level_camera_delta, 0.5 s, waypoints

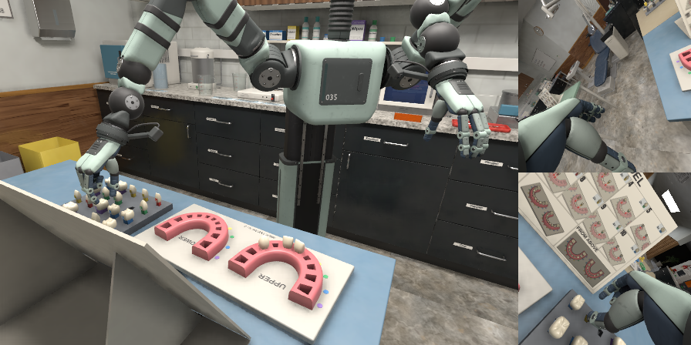R -320 297 561, 0 100 0, -51 0 -86, 14, tips 13 20 105, 13 58 105, 5 36 62, -9 34 55. L 354 165 540, 0 100 0, -20 0 98, 81, tips 13 10 103, 18 -89 104, 3 -89 105, -11 -90 102. Base. Camera 395, 1 39 92, 100 -2 0

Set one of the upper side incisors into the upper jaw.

R466522508499497499501t500500500i500500500m500500500r500500499 L500500501 B500500500
